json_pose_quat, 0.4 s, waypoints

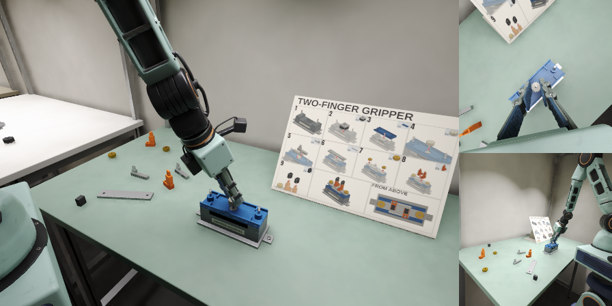R 443 -14 103, 42 -8 -90, -18 -98 0, 21. Base. Camera 123 -346 460, 60 65 -47, 74 -67 1
{"arm": {"position": [0.443, -0.014, 0.103], "rotation": [0.020, 0.971, -0.090, 0.220], "gripper": 0.021}, "base": [0.000, 0.000, 0.000]}

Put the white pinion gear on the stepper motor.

{"arm": {"position": [0.445, -0.013, 0.098], "rotation": [0.021, 0.971, -0.091, 0.222], "gripper": 0.010}, "base": [0.001, 0.000, 0.000]}
